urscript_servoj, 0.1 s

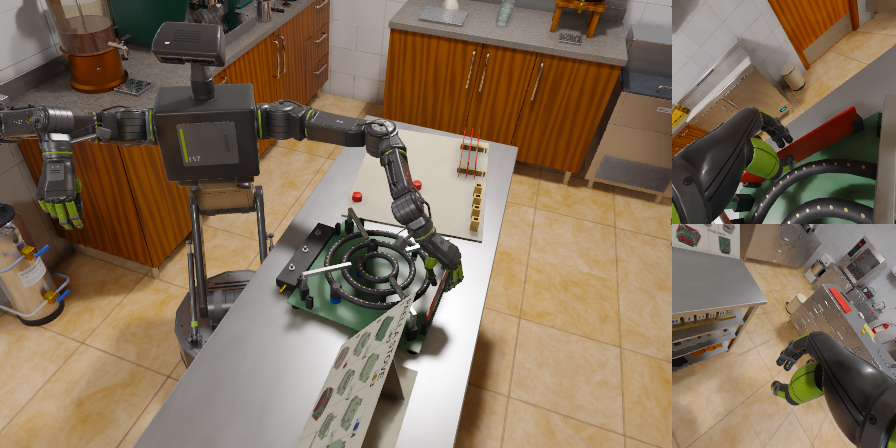R joints 129 67 -96 115 88 -85 49, 441 -282 1167, 0 0 -100, 100 0 0, 24, tips 15 28 125, 23 66 125, 6 66 125, -10 40 66, -22 39 59. L joints 100 61 -105 65 59 -66 71, 590 575 988, 7 5 -100, -55 -83 -8, 17, tips 15 -31 124, 24 -63 125, 7 -63 125, -10 -40 65, -21 -39 59. Torso joints 410. Base. Camera 1422 149 1948, -74 13 -65, 15 99 3
servoj([2.2484, 1.1648, -1.6810, 2.0129, 1.5445, -1.4912, 0.8491]) # right
rq_move(192) # right
set_thumb([0.015, 0.028, 0.125]) # right
set_index([0.023, 0.066, 0.125]) # right
set_middle([0.006, 0.066, 0.125]) # right
set_ring([-0.010, 0.040, 0.066]) # right
set_little([-0.022, 0.039, 0.059]) # right
servoj([1.7433, 1.0591, -1.8358, 1.1398, 1.0332, -1.1524, 1.2305]) # left
rq_move(210) # left
set_thumb([0.015, -0.031, 0.124]) # left
set_index([0.024, -0.063, 0.125]) # left
set_middle([0.007, -0.063, 0.125]) # left
set_ring([-0.010, -0.040, 0.065]) # left
set_little([-0.021, -0.039, 0.059]) # left
set_torso([0.410])
set_base([0.000, 0.000, 0.0000])

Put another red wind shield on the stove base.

rq_move(191) # right
set_thumb([0.014, 0.027, 0.125]) # right
set_little([-0.021, 0.039, 0.059]) # right
servoj([1.7480, 1.0597, -1.8336, 1.1393, 1.0344, -1.1572, 1.2254]) # left
rq_move(209) # left
set_base([0.000, 0.000, -0.0002])
